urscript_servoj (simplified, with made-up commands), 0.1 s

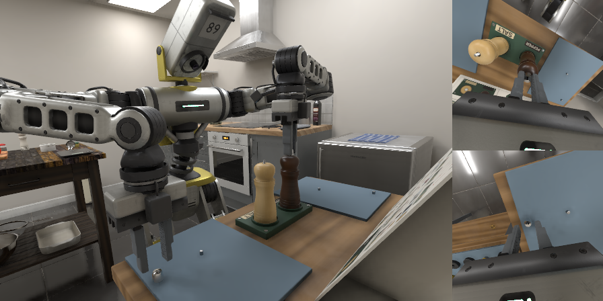R joints 97 56 -104 104 -89 81 -138, 439 -260 49, 0 0 -100, -11 99 0, 30. L joints 99 34 -84 105 -79 98 -88, 407 105 169, -1 0 -100, -33 94 0, 15. Torso joints 384. Base. Camera 792 -356 284, -81 56 -19, 58 81 -5
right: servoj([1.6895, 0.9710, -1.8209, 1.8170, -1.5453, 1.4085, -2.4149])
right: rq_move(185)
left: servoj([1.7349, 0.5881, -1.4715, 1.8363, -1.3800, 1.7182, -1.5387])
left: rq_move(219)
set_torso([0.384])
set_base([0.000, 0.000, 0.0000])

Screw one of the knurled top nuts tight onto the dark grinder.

right: servoj([1.6884, 0.9705, -1.8212, 1.8162, -1.5458, 1.4077, -2.4152])
left: servoj([1.7255, 0.5852, -1.4650, 1.8360, -1.3882, 1.7246, -2.0164])
left: rq_move(235)
set_base([0.000, 0.000, 0.0003])
